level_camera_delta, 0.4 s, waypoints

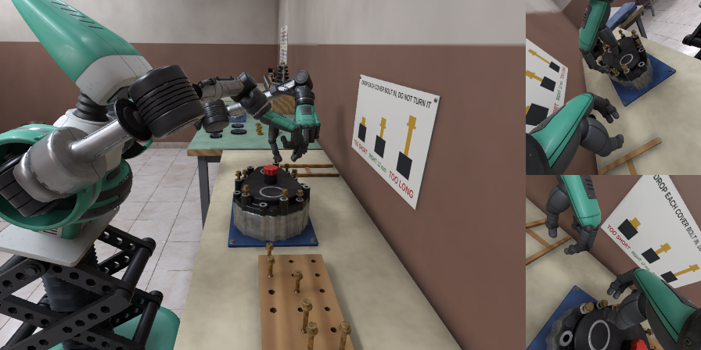R 68 288 834, 9 99 -11, 100 -9 4, 24, tips 15 28 125, 24 66 125, 6 66 125, -10 41 66, -21 39 60. L 124 311 993, -1 100 2, -3 -2 100, 30, tips 15 -24 124, 24 -69 125, 6 -69 125, -10 -40 66, -21 -39 60. Base. Camera 429, 0 38 92, 100 -1 0

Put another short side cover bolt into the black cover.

R499466436502500500499t500500500i500500500m500500500r500500499l500500500 L500500500500500500501t500500500i500500500m500500500r500500500l501500500 B500500500
